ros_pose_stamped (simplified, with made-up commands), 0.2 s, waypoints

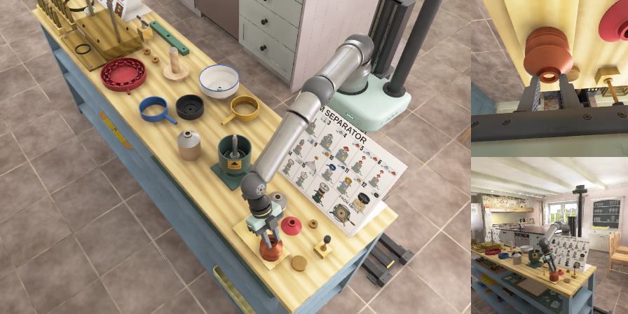R 727 312 891, 0 47 -88, -100 -1 0, 27. Base. Camera 1159 660 2049, -38 -47 -80, -78 62 0
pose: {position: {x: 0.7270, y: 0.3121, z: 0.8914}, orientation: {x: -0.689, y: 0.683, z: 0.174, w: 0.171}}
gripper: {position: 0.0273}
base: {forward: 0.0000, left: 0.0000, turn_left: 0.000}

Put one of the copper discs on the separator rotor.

pose: {position: {x: 0.7182, y: 0.2826, z: 0.9264}, orientation: {x: -0.726, y: 0.643, z: 0.183, w: 0.161}}
gripper: {position: 0.0000}
base: {forward: 0.0001, left: -0.0002, turn_left: 0.000}
